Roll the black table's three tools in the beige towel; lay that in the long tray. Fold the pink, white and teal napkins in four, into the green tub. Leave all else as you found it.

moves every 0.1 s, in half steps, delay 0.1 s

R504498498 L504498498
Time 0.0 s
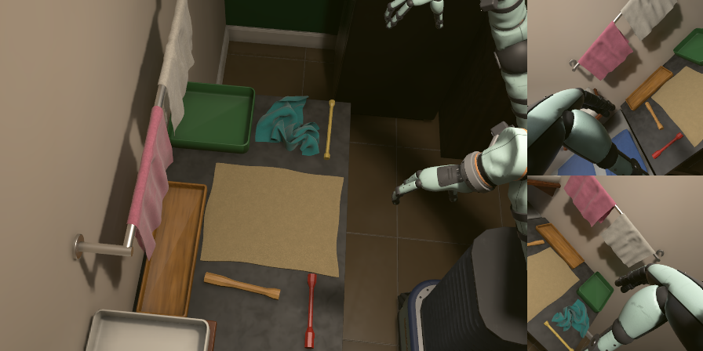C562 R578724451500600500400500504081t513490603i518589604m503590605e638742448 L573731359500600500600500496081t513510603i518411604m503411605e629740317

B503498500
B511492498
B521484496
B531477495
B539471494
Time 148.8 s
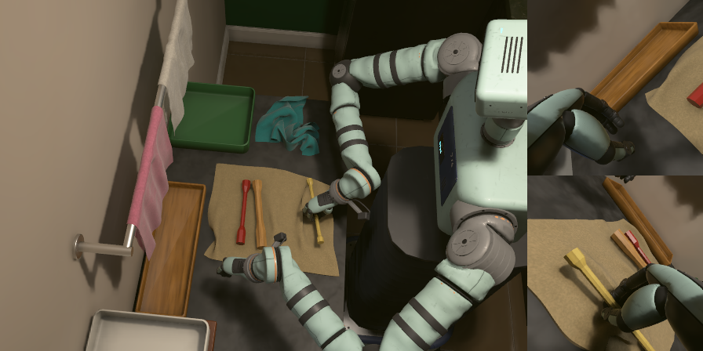C562 R540863406500600500401500489000t513535603i518545605m503546605e559810483 L488845362501600509599500486021t513478605i517444605m503444605e559799298

R495476501t500499501i500501500m500501500
R495480501500502500500t500498500
R493484500t500498500i500501500
R493486500i500501500
R495488501
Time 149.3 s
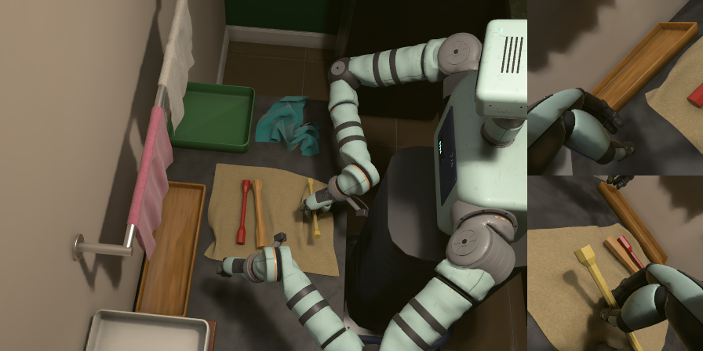C562 R538858406500600500401500489001t513533604i518546605m503547605e558808483 L488845362501600509599500486021t513478605i517444605m503444605e559799298

R496492502
hold
Rt500501500
Ri500499500
hold
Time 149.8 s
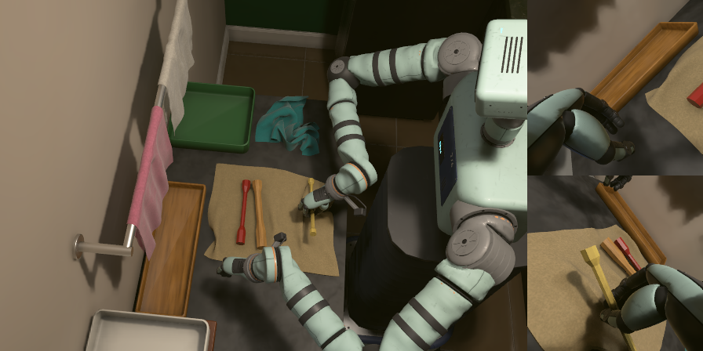C562 R537856406500600500401500489002t513533604i518547605m503547605e557808483 L488845362501600509599500486021t513478605i517444605m503444605e559799298

R502500501500502500500
R502506501
R502512501500502500500t500499500i500501500e501500498
R504518500500502500500e502502497
R504520500500502500500
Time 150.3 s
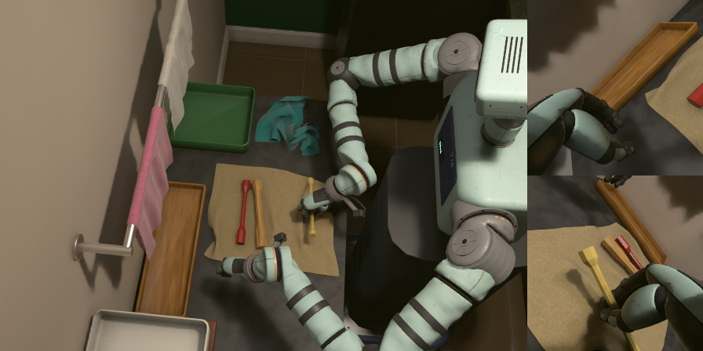C562 R537858406500600500400500491001t513533604i518546605m503547605e558808483 L488845362501600509599500486021t513478605i517444605m503444605e559799298

R502518501500504500500
R502514501t500501500
R502510504i500499500
R502504504t500502500
hold
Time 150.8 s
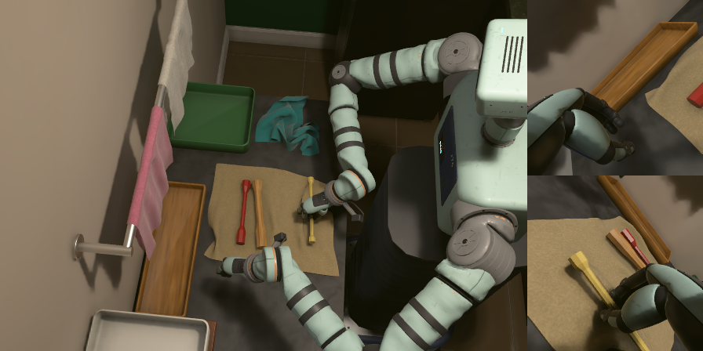C562 R537864406500600500400500493002t513533604i518547605m503547605e559810482 L488845362501600509599500486021t513478605i517444605m503444605e559799298

Rt501500500
Rt500499500
Ri500501500
Rt500498500m500501500
Rt500495501i500505501m500504501
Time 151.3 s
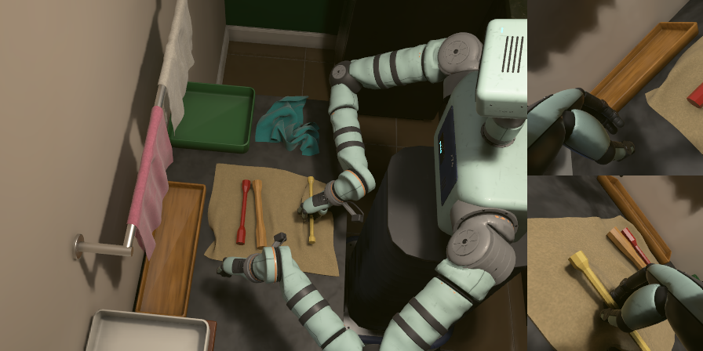C562 R537864406500600500400500493002t513533604i518546605m503547605e559810482 L488845362501600509599500486021t513478605i517444605m503444605e559799298

Rt500491501i500508501m500508501
Rt500491500i500509500m500508500
Ri500506500
hold
hold
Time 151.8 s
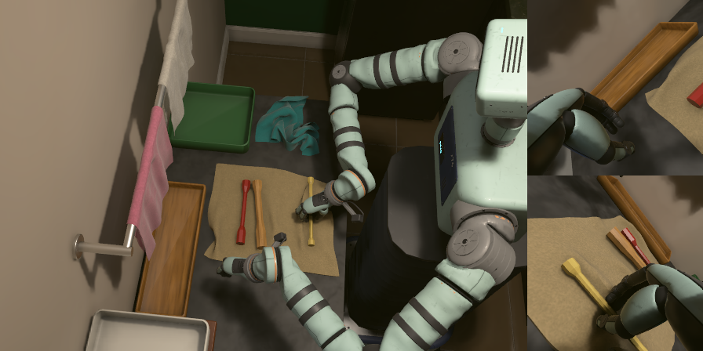C562 R537864406500600500400500493019t513524604i518556605m503556605e559810482 L488845362501600509599500486021t513478605i517444605m503444605e559799298

hold
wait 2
R502492501
R502484501
R503478506500502500500
R504478514
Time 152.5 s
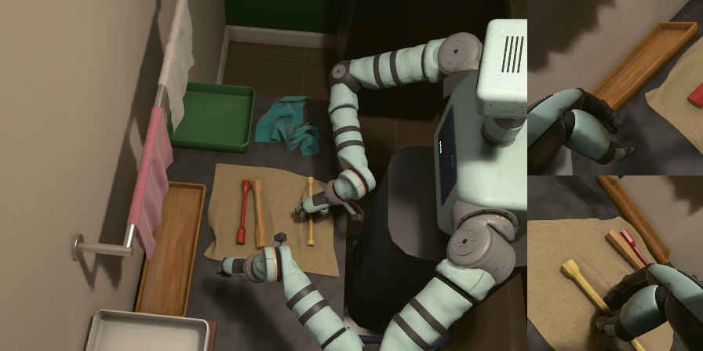C562 R537862406500600500400500493022t513522604i518557605m503556605e559810482 L488845362501600509599500486021t513478605i517444605m503444605e559799298

R502482517500502500500
R502488517
R503494515500502500500
R505496512
R503496506
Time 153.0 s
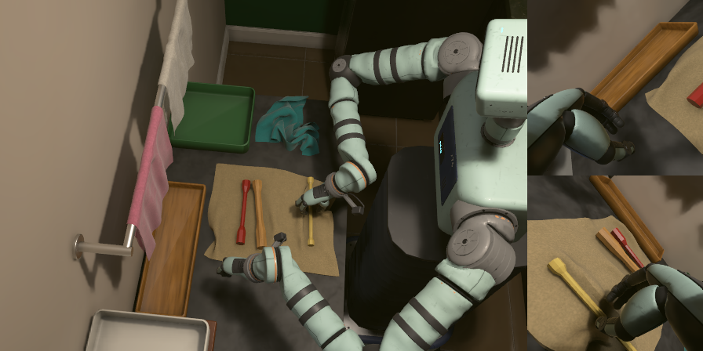C562 R537859409500600500400500495022t513522604i518557605m503556605e559809486 L488845362501600509599500486021t513478605i517444605m503444605e559799298

hold
hold
R501500503500502500500t500501500i500498500
R501500503499504502500t500505499i500496499m500498500
R500502504499508502500t500501500i500499500m501500500
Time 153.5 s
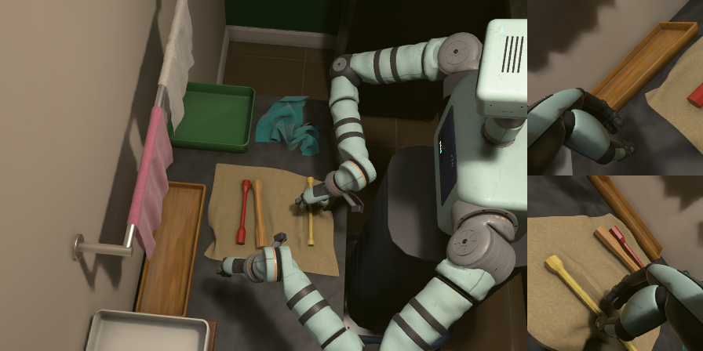C562 R537859410500600500400500496021t513523604i518556605m503556605e559809486 L488845362501600509599500486021t513478605i517444605m503444605e559799298

R501506505500510500500t500504499i500497499m500498499
R501510505t500499500i500501500m501500500e499502497
R501512503500504500500t500503500i500497500m500499500
R501512503t500506499i500496499m500498500
R503510502i500495499
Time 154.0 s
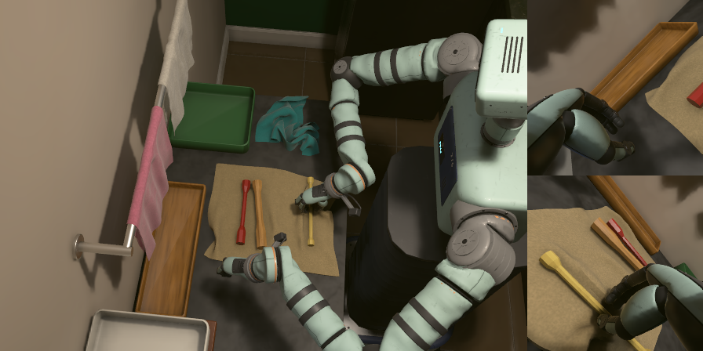C562 R537862411500600500400500502015t513526604i518553605m504555605e560810485 L488845362501600508599500486021t513478605i517444605m503444605e559799298

R503508502t500497501i500503501m500500501
R502504501
Rt500494502
Rt500497501
hold
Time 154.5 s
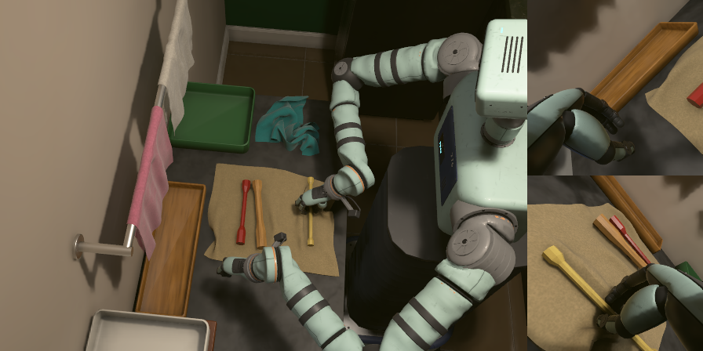C562 R537864411500600500400500502018t513524605i518555606m504555606e561811485 L488845362501600508599500486021t513478605i517444605m503444605e559799298

hold
Rt500506500i500494500m500494500
Rt500506499i500496499m500498499
Rt501510497i500493498m500496498
Rt501511496i499493497m500496498
Rt501509497
hold
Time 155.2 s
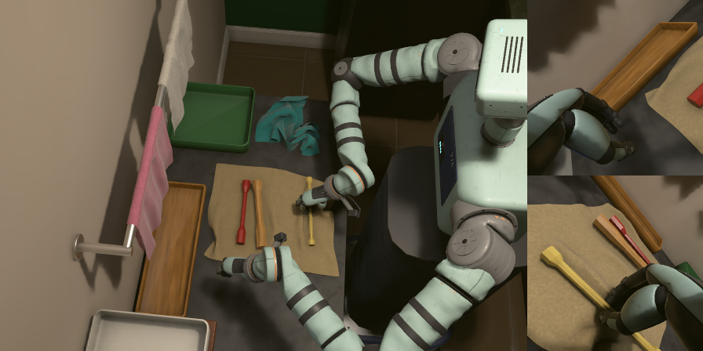C562 R537864411500600500400500502006t513531603i518549605m504550604e561811485 L488845362501600509599500486021t513478605i517444605m503444605e559799298

hold
hold
R502492501
R502486501
R499480502
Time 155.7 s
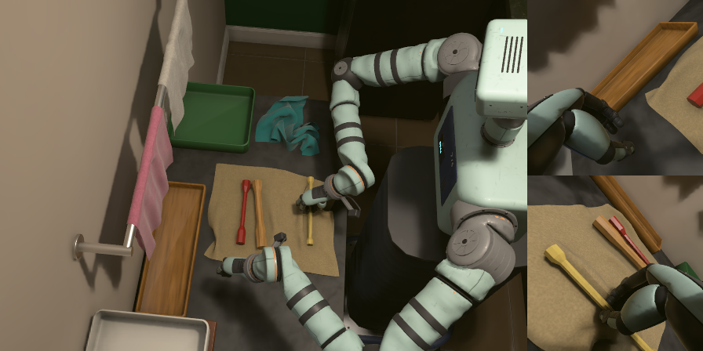C562 R537863411500600500400500502006t513531603i517549605m504550604e560811485 L488845362501600509599500486021t513478605i517444605m503444605e559799298

R496476502
R495478501
R491480499
R488482500
R488484500
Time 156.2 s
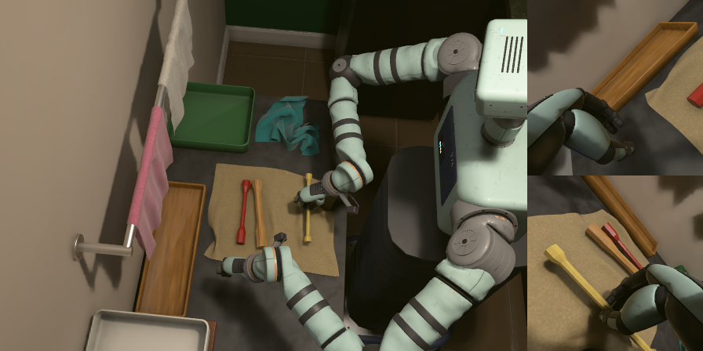C562 R534858411500600500400500502006t513531603i517549605m504549604e559809486 L488845362501600508599500486021t513478605i517444605m503444605e559799298

R491488499
R496492500
R499496502
hold
hold
R493494500
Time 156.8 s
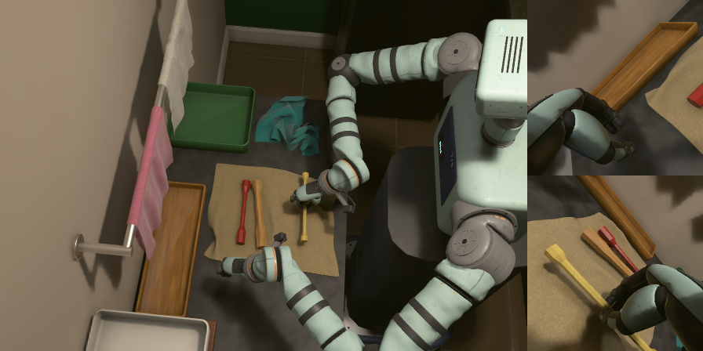C562 R532857411500600500400500502006t513531603i517549605m504549604e558808485 L488845362501600509599500486021t513478605i517444605m503444605e559799298

R481490501
R470488499e486480496
R463488499
R459490499
R458490501502500501500
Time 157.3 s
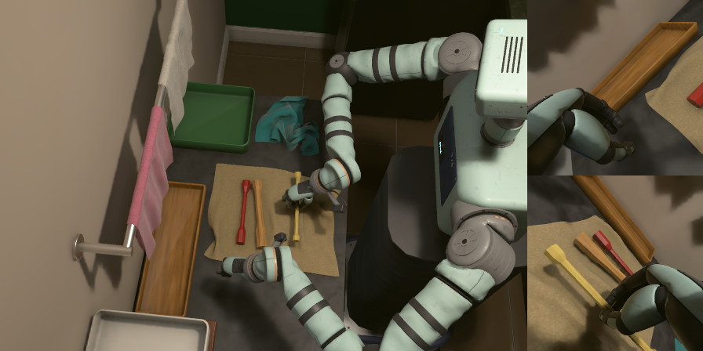C562 R526855410500600500400500502006t513531603i517549605m504549604e556805485 L488845362501600508599500486021t513478605i517444605m503444605e559799298

R459492499
R459494499
R461494500
R461496500500498500500
R458496501502498501500
